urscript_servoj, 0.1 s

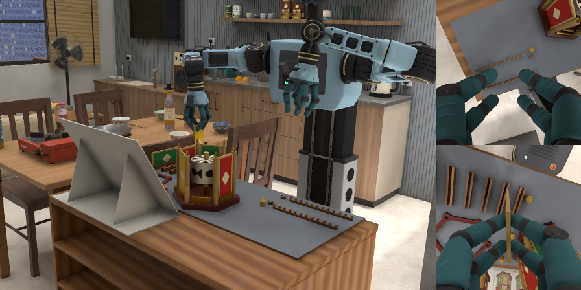R joints 70 80 -73 130 90 -87 -57, 362 -270 200, -1 9 -100, -28 96 9, 0, tips 18 -7 130, 19 7 131, -19 7 131, -19 -7 130. L joints 101 60 -79 124 99 -96 135, 409 186 333, 16 -6 -98, -35 -94 0, 24, tips 19 20 131, 19 -20 131, -19 -20 131, -19 20 131. Torso joints 789. Base. Camera 1582 962 590, -71 -66 -25, -68 73 2
servoj([1.2260, 1.3965, -1.2707, 2.2674, 1.5654, -1.5207, -0.9978]) # right
rq_move(255) # right
set_thumb([0.018, -0.007, 0.130]) # right
set_index([0.019, 0.007, 0.131]) # right
set_middle([-0.019, 0.007, 0.131]) # right
set_ring([-0.019, -0.007, 0.130]) # right
servoj([1.7605, 1.0418, -1.3841, 2.1636, 1.7228, -1.6810, 2.3582]) # left
rq_move(201) # left
set_thumb([0.019, 0.020, 0.131]) # left
set_index([0.019, -0.020, 0.131]) # left
set_middle([-0.019, -0.020, 0.131]) # left
set_ring([-0.019, 0.020, 0.131]) # left
set_torso([0.789])
set_base([0.000, 0.000, 0.0000])

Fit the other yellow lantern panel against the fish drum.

servoj([1.2864, 1.2065, -1.2938, 2.2908, 1.5937, -1.5428, -0.9511]) # right
set_thumb([0.018, 0.016, 0.116]) # right
set_index([0.019, -0.028, 0.105]) # right
set_middle([-0.019, -0.026, 0.106]) # right
set_ring([-0.019, 0.025, 0.107]) # right
servoj([1.7602, 1.0429, -1.3836, 2.1632, 1.7237, -1.6802, 2.3569]) # left
set_thumb([0.019, 0.019, 0.131]) # left
set_ring([-0.019, 0.019, 0.131]) # left
